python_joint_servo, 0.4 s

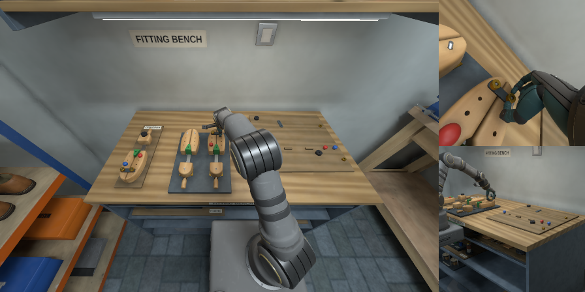R joints -34 33 -20 89 -5 26 26, 590 155 60, -1 0 -100, 100 -4 -1, 12, tips 14 22 91, 14 55 92, 6 37 53. Torso joints 473. Base. Head 0 49. Camera 17 159 622, 65 0 -76, 0 -100 0
arm.servo_j([-0.599, 0.580, -0.356, 1.553, -0.088, 0.448, 0.459])
arm.gripper.move(0.012)
arm.move_thumb(0.014, 0.022, 0.091)
arm.move_index(0.014, 0.055, 0.092)
arm.move_middle(0.006, 0.037, 0.053)
torso.move(0.473)
base.move(0.000, 0.000, 0.000)
head.move(0.001, 0.862)

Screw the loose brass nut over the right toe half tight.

arm.servo_j([0.194, 0.709, 0.493, 1.377, 0.181, 0.642, -0.878])
arm.gripper.move(0.011)
arm.move_thumb(0.013, 0.022, 0.091)
arm.move_index(0.015, 0.057, 0.091)
arm.move_middle(0.006, 0.037, 0.062)
